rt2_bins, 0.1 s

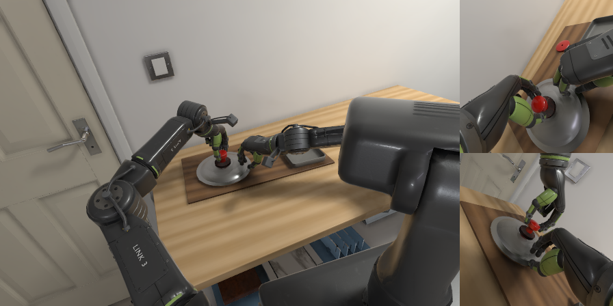R 584 23 38, 35 23 -91, 73 54 42, 11, tips 15 34 124, 24 60 126, 6 60 126, -10 40 66, -21 39 60. L 624 99 78, 1 0 -100, -88 48 -1, 35, tips 15 -21 125, 24 -71 126, 6 -71 126, -10 -40 66, -21 -39 59. Base. Camera -75 172 531, 83 -12 -55, -23 -96 -14

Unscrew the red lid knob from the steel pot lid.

0 128 128 128 128 128 128 189 128 128 128 128 128 128 128 128 128 128 128 128 128 128 128 128 128 128 128 128 128 203 128 123 127 128 130 128 128 128 127 128 128 127 128 128 128 128 128 128
